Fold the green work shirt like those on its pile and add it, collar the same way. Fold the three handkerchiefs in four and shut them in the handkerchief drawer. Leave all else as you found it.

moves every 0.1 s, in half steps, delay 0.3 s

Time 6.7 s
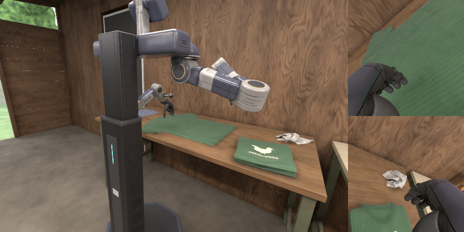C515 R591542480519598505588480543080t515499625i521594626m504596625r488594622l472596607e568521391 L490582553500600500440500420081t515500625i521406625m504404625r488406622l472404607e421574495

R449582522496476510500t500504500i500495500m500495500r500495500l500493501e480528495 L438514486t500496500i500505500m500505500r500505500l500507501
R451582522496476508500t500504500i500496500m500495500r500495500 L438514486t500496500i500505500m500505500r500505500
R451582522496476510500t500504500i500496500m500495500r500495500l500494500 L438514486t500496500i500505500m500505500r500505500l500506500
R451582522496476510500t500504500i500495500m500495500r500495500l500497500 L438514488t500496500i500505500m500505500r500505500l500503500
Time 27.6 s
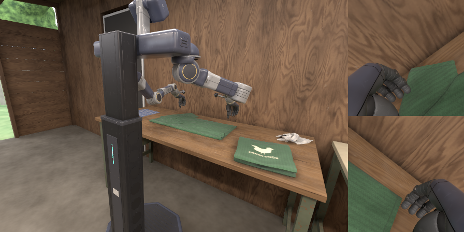C515 R612580556505600507560491580045t515517624i521577625m504577625r488577622l472579609e583524453 L524580640511598514441518421045t515483624i521423625m504423625r488423622l472421609e466548546

R490498488 L491500486 B507500500
R487498483 L489498484 B508500500
R487498481 L487496483 B509500501
R485498481 L485500481 B511500501
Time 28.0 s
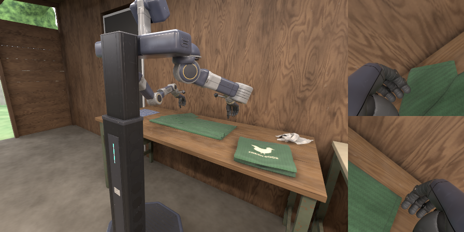C515 R612580556505600507560491580045t515517624i521577625m504577625r488577622l472579609e585525453 L524580640511598514441518421045t515483624i521423625m504423625r488423622l472421609e467551546

R483500479 L485500479 B512500500
R485500477 L485500477 B513500500
R483500475 L483498477 B514500500
R481498475e503498480 L481498475 B514500500
